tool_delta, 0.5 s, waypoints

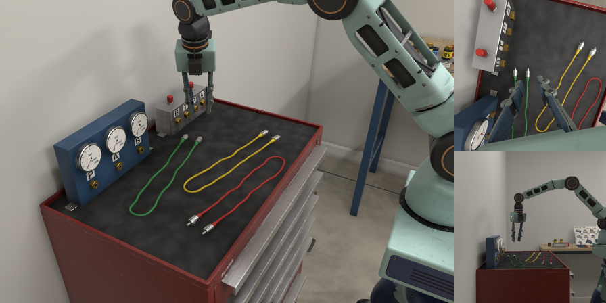R -72 514 998, 2 98 19, 100 -2 -1, 32. Base. Camera 646, 0 55 83, 100 0 0

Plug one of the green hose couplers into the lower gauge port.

R501444566493507535500 B500500500
